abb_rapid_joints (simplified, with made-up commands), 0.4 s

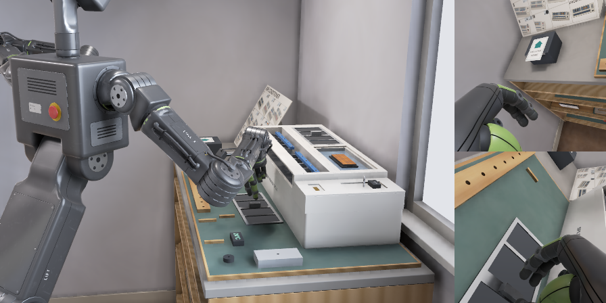R joints 0 54 -4 112 63 -63 -32, 425 -328 63, 13 -14 -98, 67 74 -1, 22, tips 15 28 125, 24 65 125, 7 65 125, -10 40 66, -21 39 60. L joints 123 71 -119 136 65 -69 69, 410 250 249, 1 0 -100, -100 1 -1, 47, tips 15 -16 125, 24 -78 126, 6 -78 126, -10 -40 66, -21 -39 59. Torso joints 450. Base. Camera -948 -1238 639, 78 57 -26, 59 -80 1
T_ROB_R: MoveAbsJ [0.3,53.9,-4.4,112.3,63.2,-63.0,-32.0], v10, fine, tool0;
T_ROB_R: g_MoveTo 21.6;
T_ROB_R: Set_thumb [15.1,28.4,124.6];
T_ROB_R: Set_index [24.2,65.1,125.2];
T_ROB_R: Set_middle [6.6,64.7,125.1];
T_ROB_R: Set_ring [-10.1,40.2,66.0];
T_ROB_R: Set_little [-21.1,38.8,59.7];
T_ROB_L: MoveAbsJ [123.4,70.6,-118.6,135.5,64.6,-68.9,69.5], v10, fine, tool0;
T_ROB_L: g_MoveTo 47.3;
T_ROB_L: Set_thumb [15.4,-15.8,124.6];
T_ROB_L: Set_index [24.0,-78.1,125.5];
T_ROB_L: Set_middle [6.1,-78.3,125.6];
T_ROB_L: Set_ring [-10.2,-40.4,65.8];
T_ROB_L: Set_little [-21.0,-38.9,59.5];
Set_torso [450.1];
Set_base [0.0,0.0,0.0];

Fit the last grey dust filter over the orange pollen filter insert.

T_ROB_R: MoveAbsJ [-1.0,52.9,-4.9,111.1,61.9,-60.6,-33.5], v20, fine, tool0;
T_ROB_R: g_MoveTo 14.7;
T_ROB_R: Set_thumb [15.2,34.4,124.6];
T_ROB_R: Set_index [23.2,61.1,125.2];
T_ROB_R: Set_middle [6.6,59.7,125.1];
T_ROB_R: Set_ring [-10.1,40.2,65.7];
T_ROB_R: Set_little [-20.9,39.2,59.7];
T_ROB_L: Set_thumb [15.3,-15.4,124.5];
T_ROB_L: Set_index [24.0,-78.6,125.5];
T_ROB_L: Set_middle [6.0,-79.0,125.7];
T_ROB_L: Set_ring [-10.3,-40.5,65.7];
T_ROB_L: Set_little [-20.6,-38.9,59.4];
Set_base [0.1,0.1,0.0];
